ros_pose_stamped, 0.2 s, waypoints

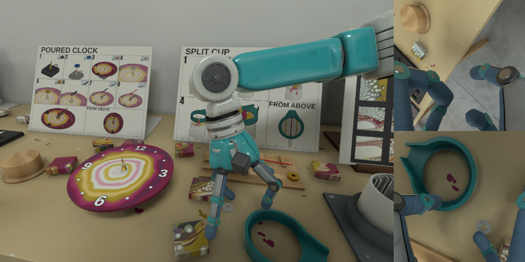R 304 -256 893, -39 -10 -91, 89 19 -41, 55, tips 0 -35 116, 94 0 110, 0 33 115, -92 0 112. L 481 203 1005, 50 -9 -86, -74 -57 -36, 32, tips 0 26 122, 19 0 91, 0 -20 123, -19 0 91. Base. Head -34 27. Camera 153 -50 1152, 74 -49 -45, -55 -83 0
right_pose: {position: {x: 0.3042, y: -0.2557, z: 0.8926}, orientation: {x: -0.613, y: -0.762, z: 0.167, w: 0.124}}
right_gripper: {position: 0.0547}
right_thumb: {thumb_x: 0.0000, thumb_y: -0.0349, thumb_z: 0.1157}
right_index: {index_x: 0.0944, index_y: 0.0000, index_z: 0.1102}
right_middle: {middle_x: 0.0000, middle_y: 0.0333, middle_z: 0.1145}
right_ring: {ring_x: -0.0924, ring_y: 0.0000, ring_z: 0.1118}
left_pose: {position: {x: 0.4809, y: 0.2030, z: 1.0053}, orientation: {x: -0.851, y: 0.456, z: -0.249, w: 0.080}}
left_gripper: {position: 0.0324}
left_thumb: {thumb_x: 0.0000, thumb_y: 0.0259, thumb_z: 0.1222}
left_index: {index_x: 0.0194, index_y: 0.0000, index_z: 0.0910}
left_middle: {middle_x: 0.0000, middle_y: -0.0199, middle_z: 0.1229}
left_ring: {ring_x: -0.0194, ring_y: 0.0000, ring_z: 0.0910}
base: {forward: 0.0000, left: 0.0000, turn_left: 0.000}
head: {pan: -0.585, tilt: 0.471}

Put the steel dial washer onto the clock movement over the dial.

right_pose: {position: {x: 0.3181, y: -0.2529, z: 0.8926}, orientation: {x: -0.716, y: -0.684, z: 0.120, w: 0.066}}
right_gripper: {position: 0.0362}
right_thumb: {thumb_x: 0.0000, thumb_y: -0.0261, thumb_z: 0.1109}
right_index: {index_x: 0.0968, index_y: 0.0000, index_z: 0.1087}
right_middle: {middle_x: 0.0000, middle_y: 0.0223, middle_z: 0.1115}
right_ring: {ring_x: -0.0956, ring_y: 0.0000, ring_z: 0.1083}
left_pose: {position: {x: 0.4803, y: 0.2026, z: 1.0055}, orientation: {x: -0.853, y: 0.452, z: -0.249, w: 0.076}}
left_gripper: {position: 0.0312}
left_thumb: {thumb_x: 0.0000, thumb_y: 0.0249, thumb_z: 0.1215}
left_index: {index_x: 0.0189, index_y: 0.0000, index_z: 0.0921}
left_middle: {middle_x: 0.0000, middle_y: -0.0198, middle_z: 0.1224}
left_ring: {ring_x: -0.0189, ring_y: 0.0000, ring_z: 0.0921}
base: {forward: -0.0001, left: -0.0001, turn_left: 0.001}
head: {pan: -0.584, tilt: 0.471}
